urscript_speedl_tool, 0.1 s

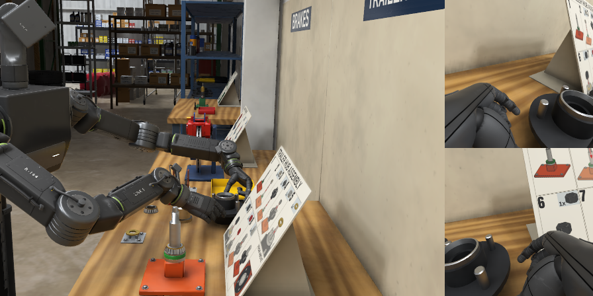R -17 476 1336, 31 67 67, 91 0 -42, 37, tips 13 5 105, 13 73 105, 5 37 62, -9 34 56, -18 32 50. L 55 476 1491, -31 67 -68, -91 0 42, 37, tips 12 -6 105, 12 -73 106, 5 -36 63, -8 -34 56, -18 -33 50. Base. Camera 1368, 1 21 98, 100 -2 0

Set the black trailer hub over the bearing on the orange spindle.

speedl(in_tool([0.000, 0.000, 0.022, 0.00, 0.00, 0.00]), a=5) # right
rq_move(138) # right
set_thumb([0.000, 0.000, 0.000]) # right
set_index([0.000, 0.000, 0.000]) # right
set_middle([0.000, 0.000, 0.000]) # right
set_ring([0.000, 0.000, 0.000]) # right
set_little([0.000, 0.000, 0.000]) # right
speedl(in_tool([0.002, -0.005, 0.018, 0.00, 0.00, 0.00]), a=5) # left
rq_move(139) # left
set_thumb([0.000, 0.000, 0.000]) # left
set_index([0.000, 0.000, 0.000]) # left
set_middle([0.000, 0.000, 0.000]) # left
set_ring([0.000, 0.000, 0.000]) # left
set_little([0.000, 0.000, 0.000]) # left
set_base([0.000, 0.000, 0.00])
